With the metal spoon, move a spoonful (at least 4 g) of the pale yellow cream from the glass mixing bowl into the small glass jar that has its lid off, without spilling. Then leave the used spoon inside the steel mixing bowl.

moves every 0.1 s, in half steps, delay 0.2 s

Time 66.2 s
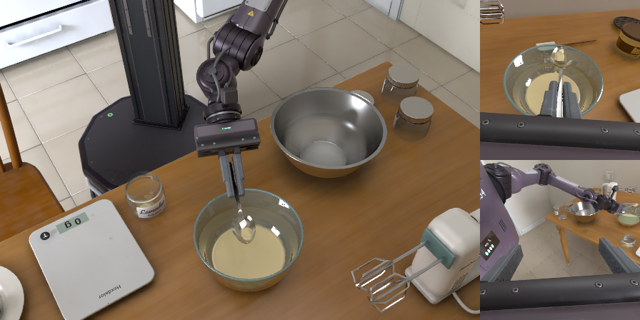C549 R375616503595530490487509401110e287635574 L492687391517542411402500482007e529622507

L416504567488500497500
L412506569
L412508569
L412510569500498500500
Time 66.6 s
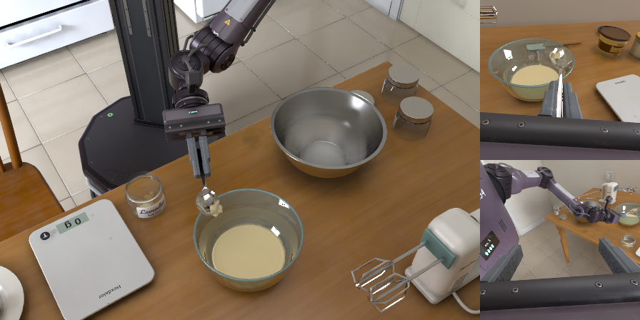C549 R375616503595530490487509401110e287635574 L475688405517533407402500482007e526626504

L414514567504498502500e449520453
L420516562506500501500
L429518555508500501500
L442522548512500503500
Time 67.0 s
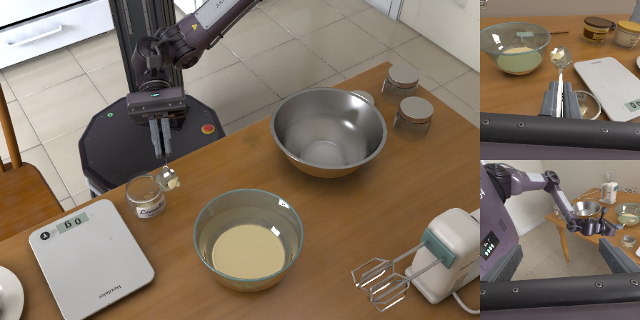C549 R375616503595530490487509401110e287635574 L456691419517536408402500482007e515631495

L456522539515500505500
L472520525512500503500
L485514514510500503500
L497506506
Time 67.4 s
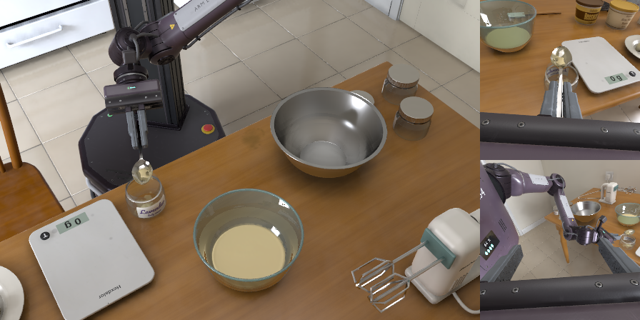C549 R374616503595530490487509401110e287635574 L445696427517546413402500481007e510635492

hold
L502500502500500500500
hold
hold
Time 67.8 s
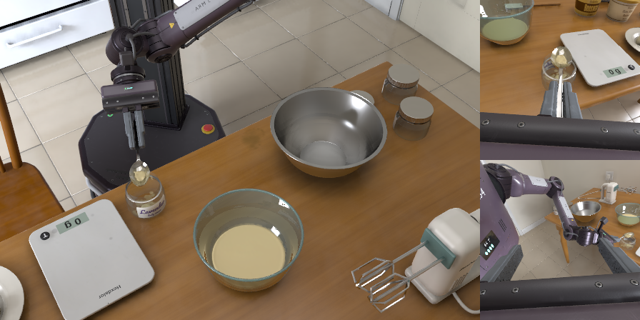C549 R375616503595530490487509401110e287635574 L445698428516548414402500481007e511637495

L500496502500500500500
hold
hold
hold
